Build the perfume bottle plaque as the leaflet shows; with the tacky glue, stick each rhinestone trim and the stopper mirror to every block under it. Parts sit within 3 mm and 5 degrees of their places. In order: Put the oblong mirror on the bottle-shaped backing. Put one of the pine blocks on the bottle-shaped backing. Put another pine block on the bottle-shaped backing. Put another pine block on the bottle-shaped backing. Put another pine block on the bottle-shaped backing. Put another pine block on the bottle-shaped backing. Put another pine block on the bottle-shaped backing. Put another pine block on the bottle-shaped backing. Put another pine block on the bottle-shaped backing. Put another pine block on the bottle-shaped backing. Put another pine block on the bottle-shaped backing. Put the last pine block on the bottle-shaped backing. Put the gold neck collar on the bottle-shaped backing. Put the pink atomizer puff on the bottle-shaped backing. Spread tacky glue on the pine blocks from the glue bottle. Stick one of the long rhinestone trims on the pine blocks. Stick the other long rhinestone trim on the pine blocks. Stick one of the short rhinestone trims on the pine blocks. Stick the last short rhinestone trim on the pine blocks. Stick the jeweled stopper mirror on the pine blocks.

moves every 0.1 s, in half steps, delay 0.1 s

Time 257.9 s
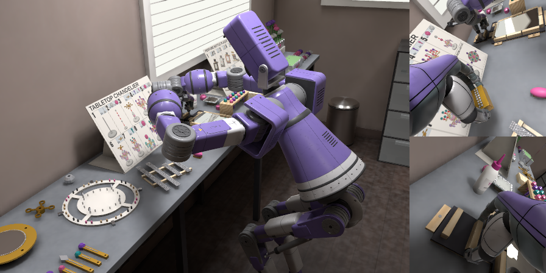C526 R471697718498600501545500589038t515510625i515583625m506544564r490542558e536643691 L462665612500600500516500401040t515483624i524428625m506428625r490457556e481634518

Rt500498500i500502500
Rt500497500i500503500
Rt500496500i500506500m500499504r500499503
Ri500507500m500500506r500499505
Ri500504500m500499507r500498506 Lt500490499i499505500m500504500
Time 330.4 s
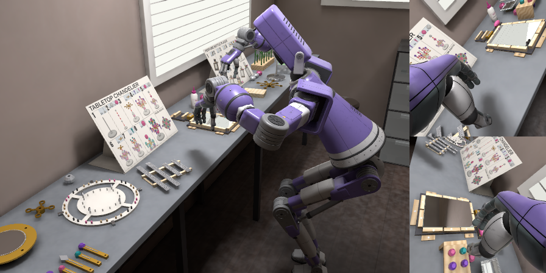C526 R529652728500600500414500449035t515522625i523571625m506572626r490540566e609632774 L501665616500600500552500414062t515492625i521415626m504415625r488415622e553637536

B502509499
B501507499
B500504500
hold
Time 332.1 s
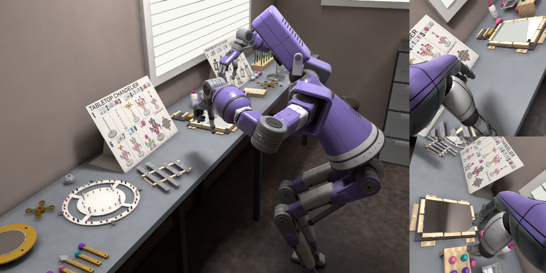C526 R527652726500600500414500449035t515522625i523571625m506572626r490540566e608632771 L499665613500600500551500414072t515512623i515394623m506457578r490460568e552637533

L500500498t500494502i500502501
L486506487500484500500t500487502i500507502
L468514471500466500500t501485500i500511501
L454522456500452498500t500488497i500512501
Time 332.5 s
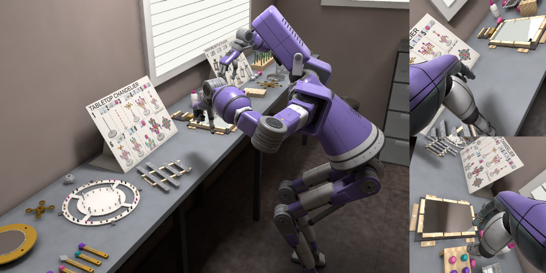C526 R527652726500600500414500449035t515522625i523571625m506572626r490540566e608632771 L497666611500600500558500419061t515503625i515399625m506456574r490460566e553637533

L445524448500442498500t500491492i500512494
L442526445500438498500t500489486i500512488
L443524446498440500500t501490486i501512483
L442526445498438500500t501489490i501510488
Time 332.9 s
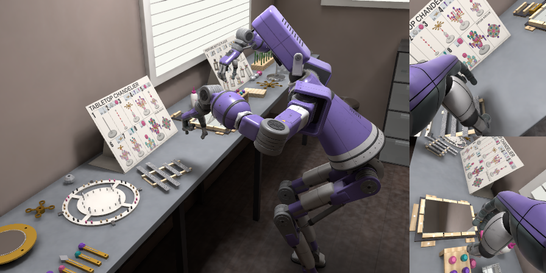C526 R527652726500600500414500449035t515522625i523571625m506572626r490540566e608632771 L486671600502600501587499450036t515488614i515417617m506456574r490460566e553639532

L441526445498438500500t501490495i501510494
L441526445500438498500i501509499
L443524446500440500500t501497499i501505500e475496515
L443526446498440500500i500503500e472494520
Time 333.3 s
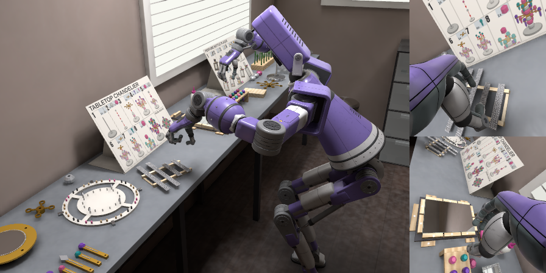C526 R527653726500600500414500449035t515522625i523571625m506572626r490540566e608632771 L471677586503600502600497500018t517477606i517430608m506456574r490460566e550639534

L443526446498438500500i500501500
L443532448498438499500t500499500
L446536450498438499500i501503499
L454538458498444499500i500501500
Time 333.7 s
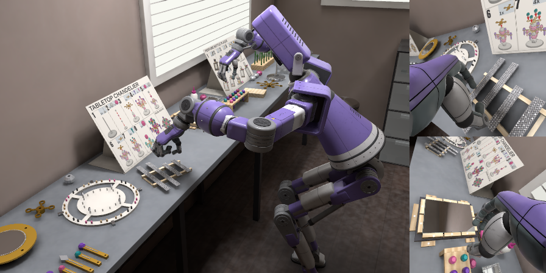C526 R527653726500600500414500449035t515522625i523571625m506572626r490540566e608632771 L461683576503600502592496539017t517476606i517431608m506456574r490460566e542640540

L462538464498450500500t500499500
L476526479498470500500i500499500
L492510492498488500500i500499500
hold
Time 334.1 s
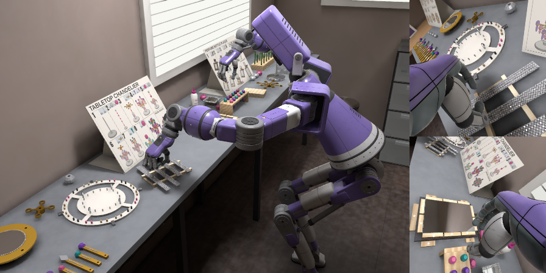C526 R527653726500600500414500449035t515522625i523571625m506572626r490540566e608632771 L454689570503600503576496565016t517475606i517432608m506456574r490460566e537641545

hold
L483518504e490498511
L467536508
L466540511
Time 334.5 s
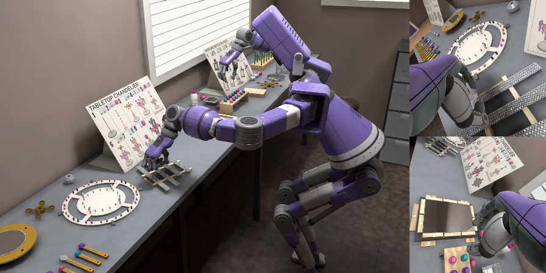C526 R528652726500600500414500449035t515522625i523571625m506572626r490540566e608632771 L452692570503600502576497565016t517475606i517432608m506456574r490460566e534641548

L475538508
L487532505500502502500
L497526503
L500514500
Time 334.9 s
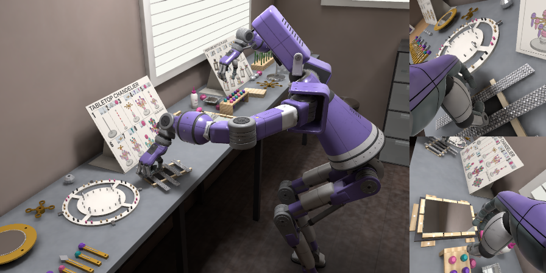C526 R527652726500600500414500449035t515522625i523571625m506572626r490540566e608632771 L447699572503600502577497564016t517475606i517432608m506456574r490460566e532644550

L500506500
hold
L500500500
Lt500497500i500503500
Lt500495500i500505500
hold
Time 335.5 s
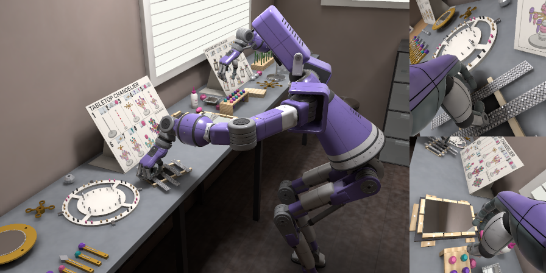C526 R527652726500600500414500449035t515522625i523571625m506572626r490540566e608632771 L447701572502600502577497564014t517474606i517433608m506456574r490460566e532644550

Li501505500
Li501505500
Lt501498500i501505500
Lt500497500i500503500
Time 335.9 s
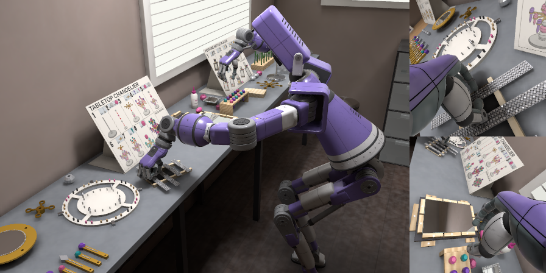C526 R527652726500600500414500449035t515522625i523571625m506572626r490540566e608632771 L447701572502600502577497564007t517470607i518439608m506456574r490460566e532644550

Lt500500499i500501499m500500499r500500499
Lt500499498i500502498m500500497r500500497
hold
Lt501497499i501504499m500500497r500500497
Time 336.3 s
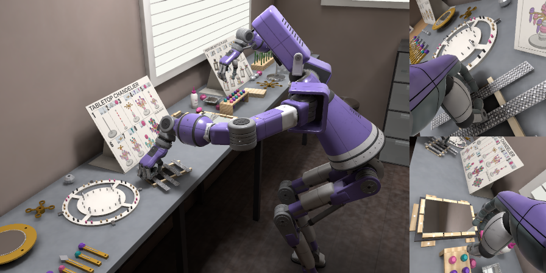C526 R527652726500600500414500449035t515522625i523571625m506572626r490540566e608632771 L447701572502600502577497564007t517470606i518439608m507456572r490460563e532644550

Lm500500497r500500497
Lm500500497
L500500500t500498499m500500497r500499498
L500492500
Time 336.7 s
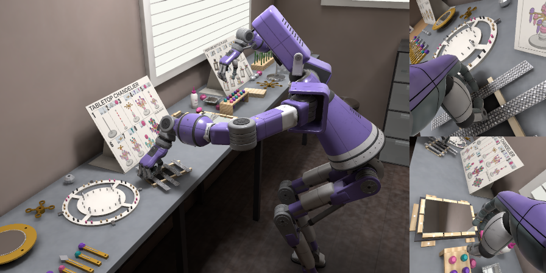C526 R528652726500600500414500449035t515522625i523571625m506572626r490540566e608632771 L447701572502600502577497564006t518469606i519439608m507456568r490459561e532644550

L500480500
L501458504500504500500m500500499r500499499
L505440511500512500500
L513428528500532500500e514472484
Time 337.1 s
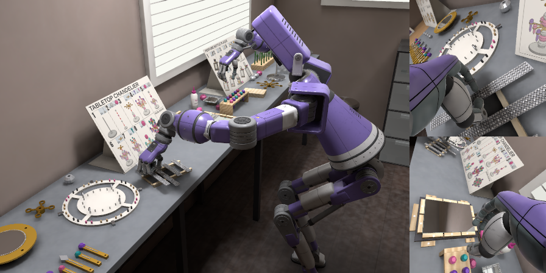C526 R527652726500600500414500449035t515522625i523571625m506572626r490540566e608632771 L448692573502600502579497561006t518469607i519439609m507456567r490458560e533642549

L522428546500552500500e525470475
L533452566500558502500
L539478581500560502500
L544492592500562500500
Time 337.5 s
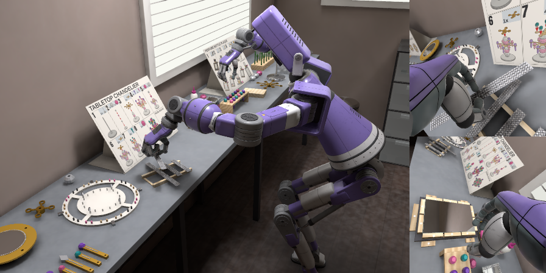C526 R528652726500600500414500449035t515522625i523571625m506572626r490540566e608632771 L454681587502600501597498524006t518469607i519439609m507456567r490458559e537638545

L547498593500560500500
L547502595502562501500
L547502593502560501500e500498500
L547500595502562500500
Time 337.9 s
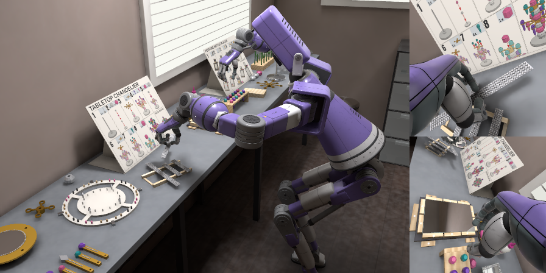C526 R527652726500600500414500449035t515522625i523571625m506572626r490540566e608632771 L464681607501600500598500478006t518469607i519439609m507456567r490458559e537639544

L547500595500562500500
L544502592500560500500
L544502590502560500500
L543500586502562500500e474500529
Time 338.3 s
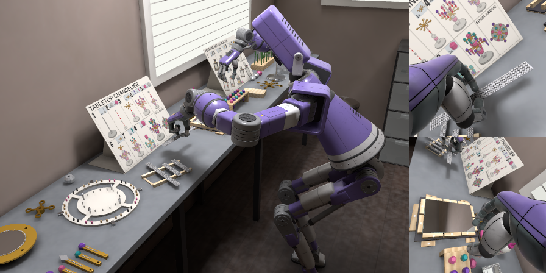C526 R527653726500600500414500449035t515522625i523571625m506572626r490540566e608632771 L475681629500600500574500433006t518469607i519439609m507456567r490458559e533639549

L539500581500562500500e474494534
L536500577500560500500
L536500577500560498500
L538502575500562498500
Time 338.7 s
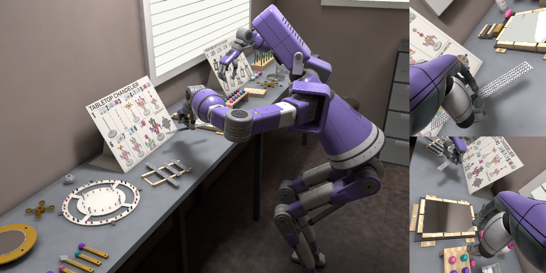C526 R528653726500600500414500449035t515522625i523571625m506572626r490540566e608631771 L483681646500600498536499407006t518469607i519439609m507456567r490458559e527639558

L535500574500560500500
L536500575498560500500
L538500577498562499500e466504577
L538500575500560500500e469502580
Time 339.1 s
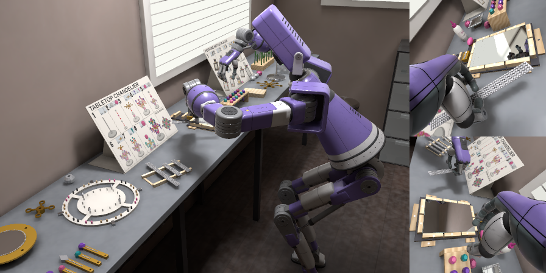C526 R527653726500600500414500449035t515522625i523571625m506572626r490540566e608632771 L491681661500600497496497400006t518469607i519439609m507456567r490458559e519641572

L535502574500558500500
L535510574498552500500
L535522574498544500500
L530540560500524500500
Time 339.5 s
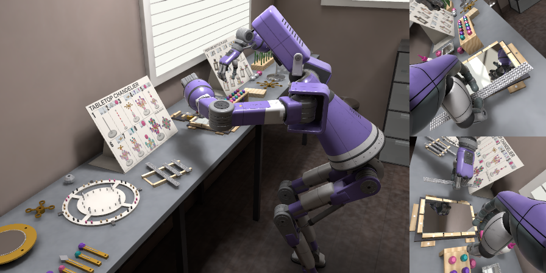C526 R527652726500600500414500449035t515522625i523571625m506572626r490540566e608632771 L498684677499600497458497409006t518469607i519439609m507456567r490458559e514644591

L524550545
L512534522500500500500e500510515
L504512507
hold
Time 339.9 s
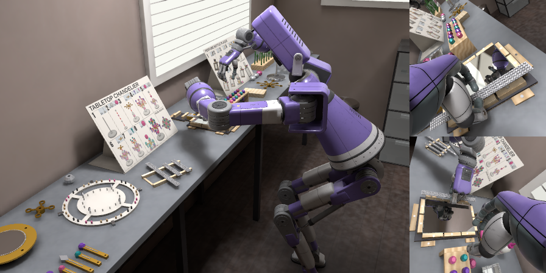C526 R527652726500600500414500449035t515522625i523571625m506572626r490540566e608632771 L501691683499600497455496411006t518469607i519439609m507456567r490458559e514646596

hold
L498516500498502499500
L497530503495504495500
L499532502
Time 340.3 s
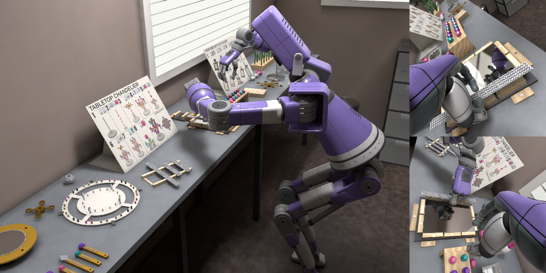C526 R527653726500600500414500449035t515522625i523571625m506572626r490540566e608632771 L501695683501600495453496412006t518469607i519439609m507456567r490458559e514648598

L500522502497500497500
L500512500
L500504500500500500500
hold
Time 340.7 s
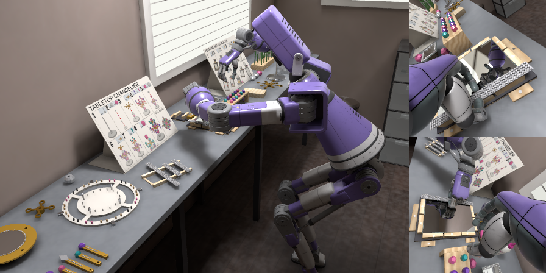C526 R527652726500600500414500449035t515522625i523571625m506572626r490540566e608632771 L501697683502600494453495412006t518469607i519439609m507456567r490458559e514650599

hold
L498502500
L498504500
L500506500
L500506500t498498499i500505497
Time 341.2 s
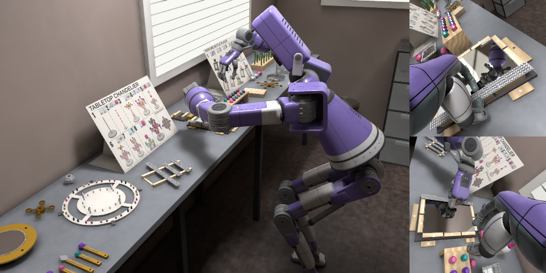C526 R527652726500600500414500449035t515522625i523571625m506572626r490540566e608632771 L501698683502600494453495412006t518469607i519439609m507456567r490458559e514650599

L500504500
L500502500
hold
hold
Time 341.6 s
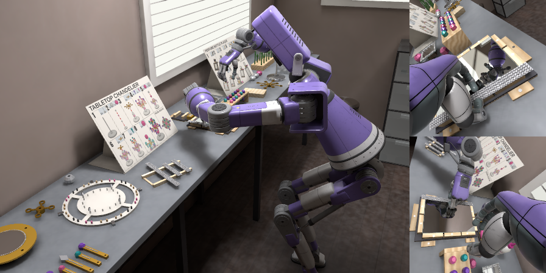C526 R527652726500600500414500449035t515522625i523571625m506572626r490540566e608632771 L501698683501600494453495412006t517469607i518439608m507456567r490458559e514650599

hold
L502502501
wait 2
Lt500499499i501504498
Li500501500
Lt500501500i500499500
Lt500502500i500498500
Lt500503500i500498500
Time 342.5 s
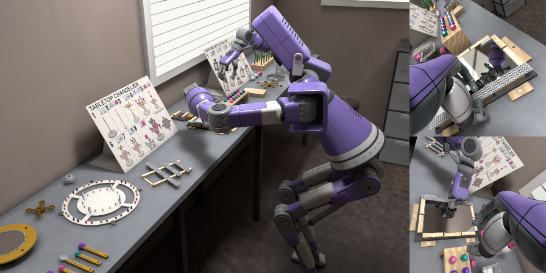C526 R527652726500600500414500449035t515522625i523571625m506572626r490540566e608632771 L501698683501600494453495412007t517470607i518438608m507456567r490458559e514650599

Lt500503500i500497500
Lt500501500i499497500
Li499497500
hold
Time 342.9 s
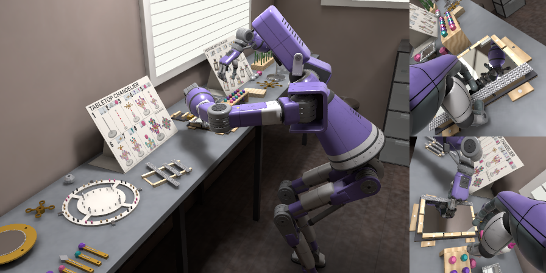C526 R527652726500600500414500449035t515522625i523571625m506572626r490540566e608632771 L501698684502600494453495412011t517472607i517435608m507456567r490458559e514651599

hold
L500496500
L498484499i500499501
L493472498502498500500m500500502r500501502
L480466493509498502500m500500505r500501504
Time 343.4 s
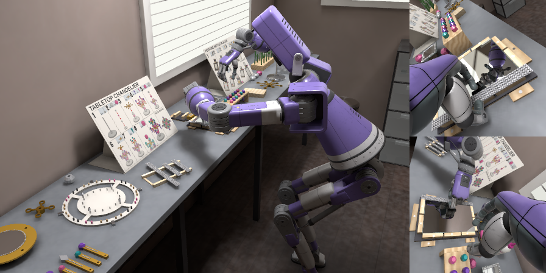C526 R527652726500600500414500449035t515522625i523571625m506572626r490540566e608632771 L501695683502600495454496411012t517472607i517434608m507456567r490458560e514649599

L468466490511498503500i500501500m500500506r500501505
L477478491507498502500t500499500i500501499r500501504
Lm500500503
hold
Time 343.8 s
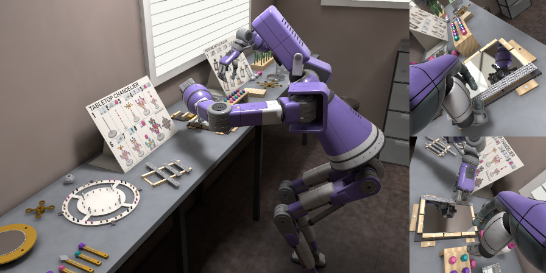C526 R527652726500600500414500449035t515522625i523571625m506572626r490540566e608632771 L496690682500600500455500411010t517471607i517435608m507456573r490460565e514648596

Lr500500501
L499498496500498500500t500503500i500497500e500492494
L493482481500482500500t500504500e501482471
L487464464500462500500e506476441
L481462443502446500500e512472417
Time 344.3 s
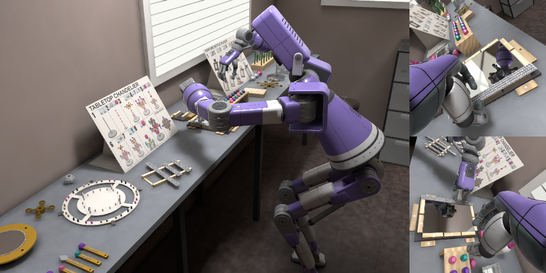C526 R527653726500600500414500449035t515522625i523571625m506572626r490540566e608632771 L495687678500600500468500405015t517474607i517432608m507456574r490460566e515645590

L476470430502440500500
L473486420500438500500
L470494415500436500500
L471500412500436500500
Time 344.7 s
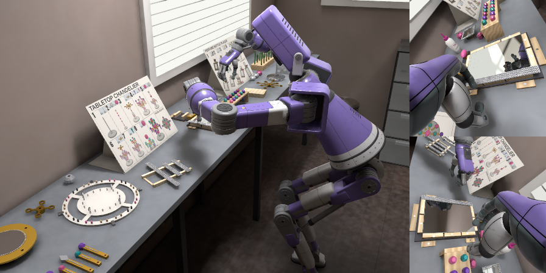C526 R527653726500600500414500449035t515522625i523571625m506572626r490540566e608632771 L490682664499600500508500400015t517475607i517432608m507456574r490460566e520641570

L472500414500438498500e538484424
L470500415500438498500e539482434
L470500415500438500500
L469500413500438500500
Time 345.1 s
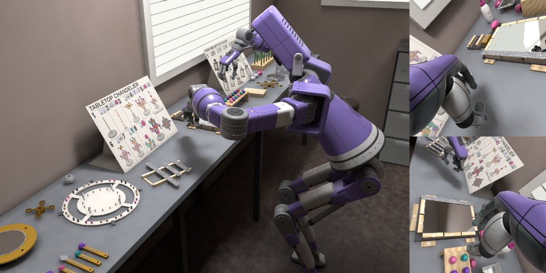C526 R527652726500600500414500449035t515522625i523571625m506572626r490540566e608631771 L484682645500600500552501415015t517475607i517432608m507456574r490460566e529638555

L469502413498436499500
L470500415498436499500
L469500413500436498500
L469500413500438498500
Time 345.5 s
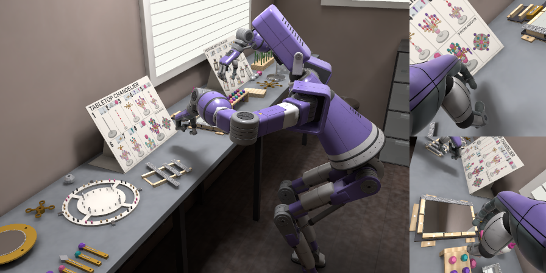C526 R527653726500600500414500449035t515522625i523571625m506572626r490540566e608631771 L476682623501600501589500454015t517475607i517432608m507456574r490460566e535638546

L469500413500438498500e521494478
L469500413498436499500
L470498415498438499500
L469500413500436498500
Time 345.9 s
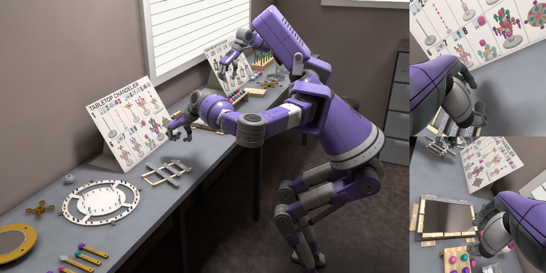C526 R528652726500600500414500449035t515522625i523571625m506572626r490540566e608632771 L471682607502600501600498493015t517475607i517432608m507456574r490460566e539638543

L469502413500436498500
L471510419498438499500
L472520423498438499500e490502509
L477530434498444499500e488500511
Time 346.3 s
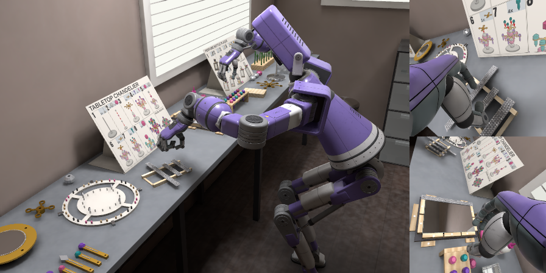C526 R528652726500600500414500449035t515522625i523571625m506572626r490540566e608632771 L464684588502600502592497540015t517475607i517432608m507456574r490460566e539639543

L483534449500454498500
L491522471500474498500
L496508493498492500500
hold
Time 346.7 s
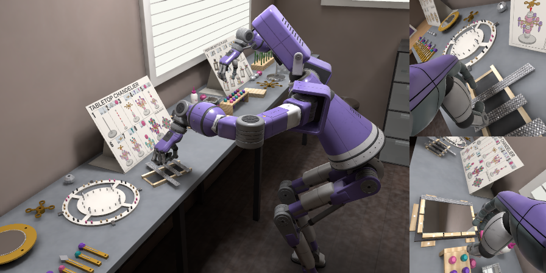C526 R527653726500600500414500449035t515522625i523571625m506572626r490540566e608632771 L461689579503600503577496564015t517475607i517432608m507456574r490460566e537639544

hold
L487520499500500500500
L473540499
L471544499
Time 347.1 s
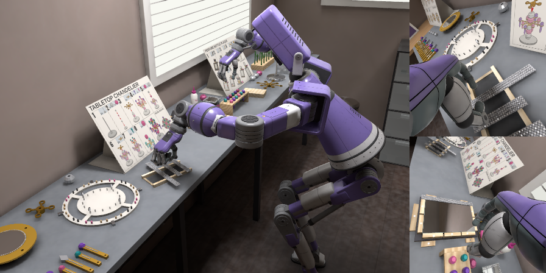C526 R528652726500600500414500449035t515522625i523571625m506572626r490540566e608632771 L459692579503600502577497564015t517475607i517432608m507456574r490460566e536641546

L480538501500498500500
L490532501
L496526501
L500516500
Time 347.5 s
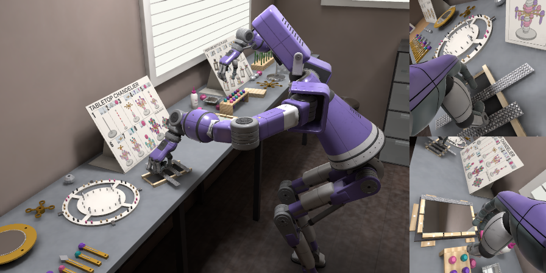C526 R527652726500600500414500449035t515522625i523571625m506572626r490540566e608632771 L456700579503600502576497565015t517475607i517432608m507456574r490460566e534643548

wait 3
L500500500
hold
hold
Lt500495500i500504500
Li500505500
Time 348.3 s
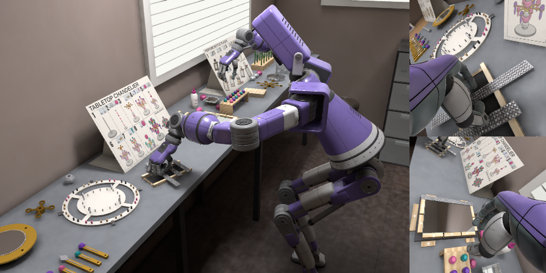C526 R527652726500600500414500449035t515522625i523571625m506572626r490540566e608632771 L456701579503600502576497565015t517475607i517432608m507456574r490460566e534644548

Li500505500
Lt501497500i501505500
Lt500498500i500505500
Lt500498500i500505500
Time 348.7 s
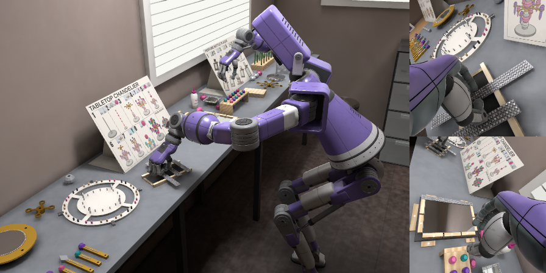C526 R527652726500600500414500449035t515522625i523571625m506572626r490540566e608632771 L456701579503600502576497565007t517470607i518439608m507456574r490460566e534644548

Lt500501499i500501499
Lt500499498i500502498m500500497r500500497
hold
Lt501496499i501504499m500500497r500500497
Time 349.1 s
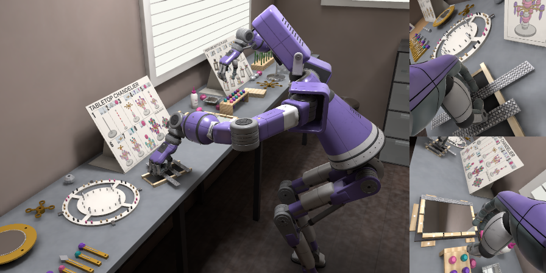C526 R527652726500600500414500449035t515522625i523571625m506572626r490540566e608632771 L456701579503600502576497565007t517470606i518439608m507456572r490460564e534644548

Lm500500497r500500497
Lm500500497
Lm500500497r500499497
L500498500m500500497
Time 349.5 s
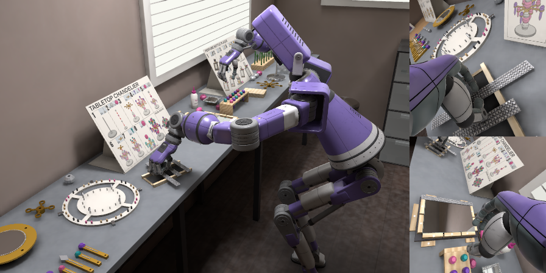C526 R528652726500600500414500449035t515522625i523571625m506572626r490540566e608632771 L456701579502600502576497565006t518469607i518439608m507456568r490459560e534644548

L500490500
L500474502500502500500
L501452504500506500500e505480495
L506434515500516500500e508472492
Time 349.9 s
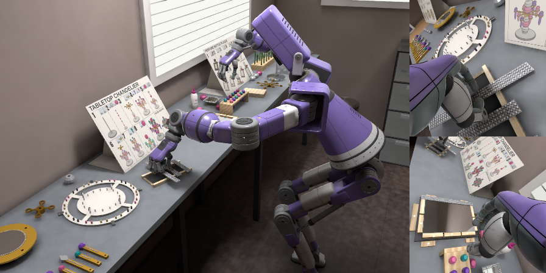C526 R527653726500600500414500449035t515522625i523571625m506572626r490540566e608632771 L456695580502600502578497563006t518469607i518439608m507456566r490459559e534641548

L517426535500536500500
L527432557500554502500
L534460576500560502500
L539482589500560500500
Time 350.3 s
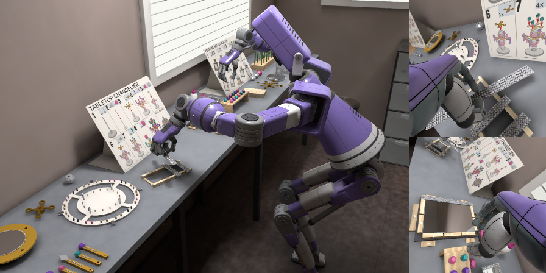C526 R528652726500600500414500449035t515522625i523571625m506572626r490540566e608632771 L462682593502600501596498527006t518469607i518439608m507456566r490459559e537638545

L544494598500560500500e500494500
L546500600502560500500e495494505
L546500598502560501500e490498511
L547502602502562501500e487500514
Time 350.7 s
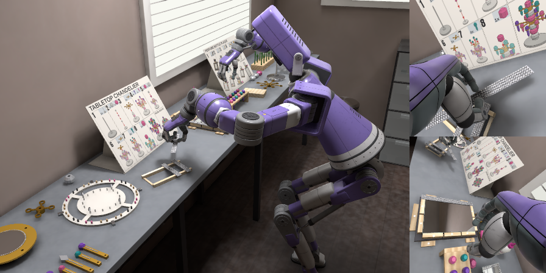C526 R527652726500600500414500449035t515522625i523571625m506572626r490540566e608632771 L472681615501600500598499482006t518469607i518439608m507456566r490459559e536637546

L544502600500560500500
L545500602500560500500
L543500596502558501500
L542500592504558501500e475500531
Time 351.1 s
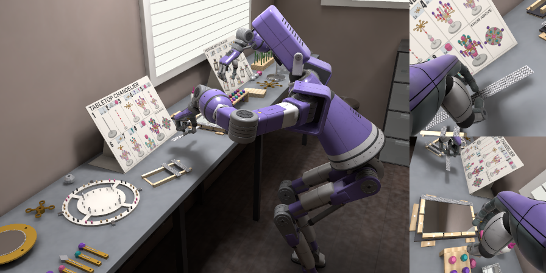C526 R527653726500600500414500449035t515522625i523571625m506572626r490540566e608632771 L480681634500600499584499446006t518469607i518439608m507456566r490459559e531637551

L541500589504562501500e474500536
L538500583504560501500e473502540
L535500580506558500500e474504542
L537502579506560499500
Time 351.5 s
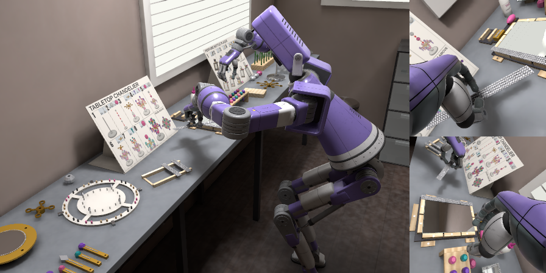C526 R527652726500600500414500449035t515522625i523571625m506572626r490540566e608632771 L489681653500600502551502414006t518469607i518439608m507456566r490459559e525637560

L534500578504560501500
L535500582504560501500
L535500582504560501500
L537500579504560501500
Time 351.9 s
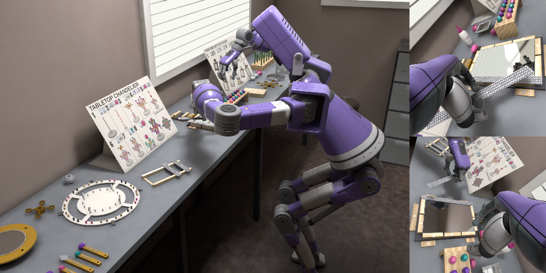C526 R527653726500600500414500449035t515522625i523571625m506572626r490540566e608632771 L497681670501600505508505400006t518469607i518439608m507456566r490459559e519641574

L537500579506560500500e476516585
L535502580506558500500
L535506582504556501500t499498498i501505497
L534514576502544501500
